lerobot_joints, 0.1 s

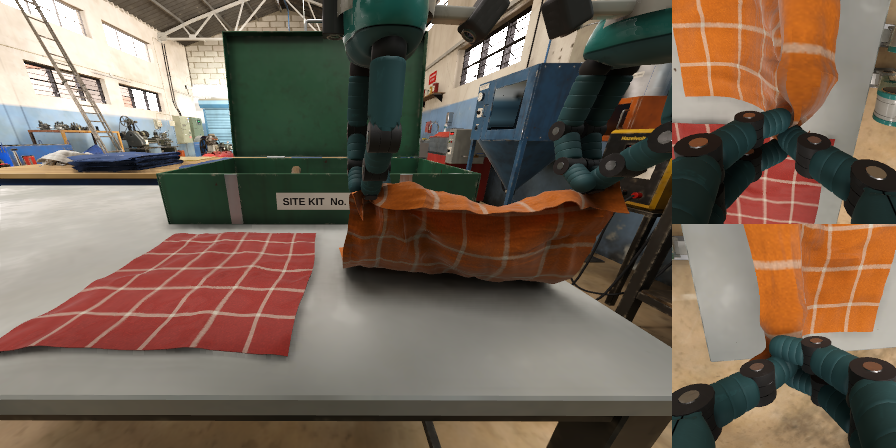R joints 99 86 -55 134 98 -91 73, 396 -227 137, 8 0 -100, 100 0 8, 0, tips 0 0 140, 12 -1 142, -12 6 146. L joints 117 35 -67 111 -88 98 -78, 399 -31 137, 7 2 -100, -100 -1 -7, 0, tips 0 5 145, 12 -3 147, -12 -4 147. Torso joints 369. Base. Head 0 20. Camera 187 0 172, 94 0 -34, 0 -100 0
{"right_j1.pos": 98.5, "right_j2.pos": 86.2, "right_j3.pos": -54.8, "right_j4.pos": 134.4, "right_j5.pos": 98.4, "right_j6.pos": -91.2, "right_j7.pos": 73.1, "right_grip.pos": 0, "right_thumb_x.pos": 0.0, "right_thumb_y.pos": -0.4, "right_thumb_z.pos": 140.3, "right_index_x.pos": 11.5, "right_index_y.pos": -0.7, "right_index_z.pos": 142.3, "right_middle_x.pos": -11.5, "right_middle_y.pos": 6.4, "right_middle_z.pos": 146.2, "left_j1.pos": 117.4, "left_j2.pos": 35.5, "left_j3.pos": -66.9, "left_j4.pos": 110.8, "left_j5.pos": -87.9, "left_j6.pos": 98.4, "left_j7.pos": -78.4, "left_grip.pos": 0, "left_thumb_x.pos": 0.0, "left_thumb_y.pos": 4.8, "left_thumb_z.pos": 145.1, "left_index_x.pos": 11.5, "left_index_y.pos": -3.2, "left_index_z.pos": 147.0, "left_middle_x.pos": -11.5, "left_middle_y.pos": -4.3, "left_middle_z.pos": 147.2, "t1.pos": 369.2, "forward.pos": 0.0, "left.pos": 0.0, "turn_left.pos": 0.0, "pan.pos": 0.0, "tilt.pos": 20.0}

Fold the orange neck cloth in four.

{"right_j1.pos": 102.4, "right_j2.pos": 87.1, "right_j3.pos": -55.2, "right_j4.pos": 134.0, "right_j5.pos": 100.8, "right_j6.pos": -92.1, "right_j7.pos": 72.8, "right_grip.pos": 0, "right_thumb_x.pos": 0.0, "right_thumb_y.pos": 16.7, "right_thumb_z.pos": 129.3, "right_index_x.pos": 11.5, "right_index_y.pos": -13.6, "right_index_z.pos": 135.1, "right_middle_x.pos": -11.5, "right_middle_y.pos": -15.3, "right_middle_z.pos": 134.1, "left_j1.pos": 119.5, "left_j2.pos": 36.0, "left_j3.pos": -65.5, "left_j4.pos": 110.5, "left_j5.pos": -86.3, "left_j6.pos": 99.8, "left_j7.pos": -78.5, "left_grip.pos": 0, "left_thumb_x.pos": 0.0, "left_thumb_y.pos": -23.8, "left_thumb_z.pos": 126.0, "left_index_x.pos": 11.5, "left_index_y.pos": 20.7, "left_index_z.pos": 132.8, "left_middle_x.pos": -11.5, "left_middle_y.pos": 20.2, "left_middle_z.pos": 132.8, "t1.pos": 368.3, "forward.pos": 0.0, "left.pos": 0.0, "turn_left.pos": 0.0, "pan.pos": 0.1, "tilt.pos": 20.0}
